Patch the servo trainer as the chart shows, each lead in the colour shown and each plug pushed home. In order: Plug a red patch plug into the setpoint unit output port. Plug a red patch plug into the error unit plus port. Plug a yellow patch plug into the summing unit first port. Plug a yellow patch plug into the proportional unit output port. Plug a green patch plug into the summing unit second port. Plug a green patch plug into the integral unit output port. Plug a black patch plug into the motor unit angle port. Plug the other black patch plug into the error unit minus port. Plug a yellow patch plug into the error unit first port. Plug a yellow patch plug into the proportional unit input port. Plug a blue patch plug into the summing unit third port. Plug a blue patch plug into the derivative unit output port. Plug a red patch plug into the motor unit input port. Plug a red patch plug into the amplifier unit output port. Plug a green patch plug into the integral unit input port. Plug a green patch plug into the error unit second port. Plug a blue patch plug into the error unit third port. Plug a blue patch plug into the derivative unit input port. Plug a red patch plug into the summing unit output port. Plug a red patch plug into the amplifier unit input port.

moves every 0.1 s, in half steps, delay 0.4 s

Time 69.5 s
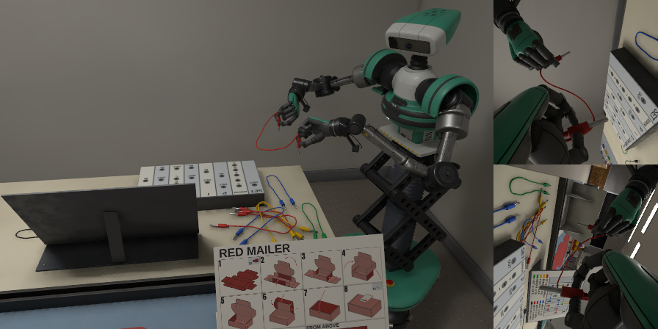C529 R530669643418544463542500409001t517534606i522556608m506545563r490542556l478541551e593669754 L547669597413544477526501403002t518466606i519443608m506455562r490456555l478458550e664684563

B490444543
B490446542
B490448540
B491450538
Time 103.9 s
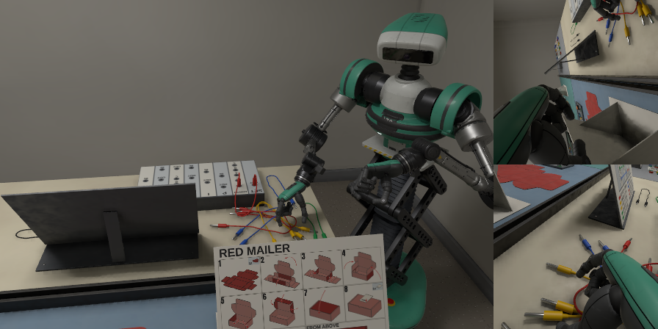C529 R538722547508588454404495474047t515504623i515589624m506543575r490540567l479539560e571694660 L582666495458559431586500449018t517476607i517430608m506456574r490460566l479461559e693675526

R490512496
R484508496
R480506495t497501500
R476508494
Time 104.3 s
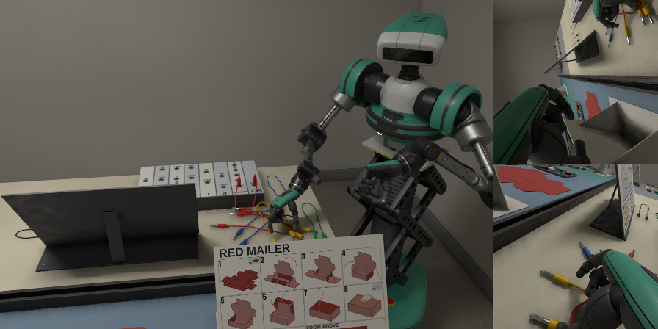C529 R531726544500590457405486470047t515504623i515589624m506543575r490540567l479539560e570693656 L582666494459559431586500449018t517476607i517430608m506456574r490460566l479461559e693675526

R473508494
R473510494t496502500
R473510494
R474510495t496503500
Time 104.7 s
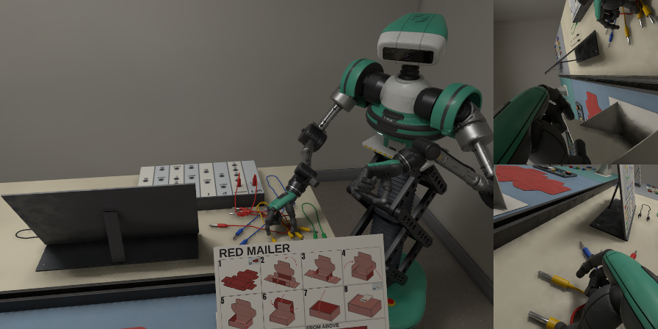C529 R528728543500590457406486470048t516503623i515589624m506543575r490540567l479539560e569692655 L582666495458559431586500449018t517476607i517430608m506456574r490460566l479461559e693675526

R476508496
R480504498
R487492499
R496482502
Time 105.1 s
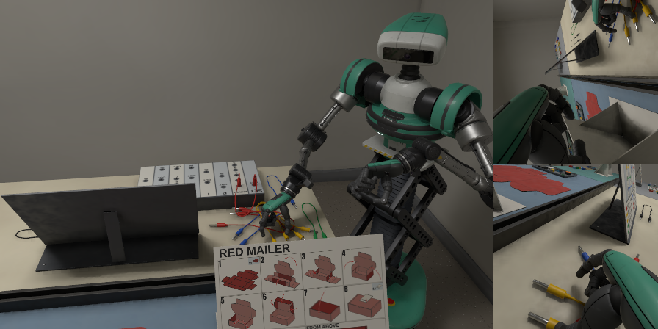C529 R524728541501590457406487470048t516503623i515589624m506543575r490540567l479539560e569690652 L582666495458559431586500449018t517476607i517430608m506456574r490460566l479461559e693675526

R501476501t496501499
R503478503t501499500
hold
hold
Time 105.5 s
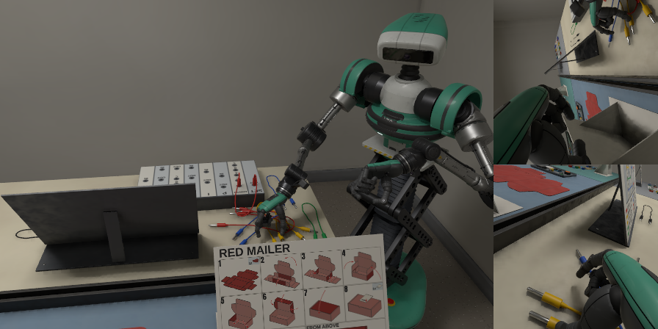C529 R520727541501590457405487470046t515505623i515589624m506543575r490540567l479539560e568688651 L582666495458559431586500449018t517476607i517430608m506456574r490460566l479461559e693675526

R501500499t501499500
Rt501500500
Rt501500500
Rt501500500
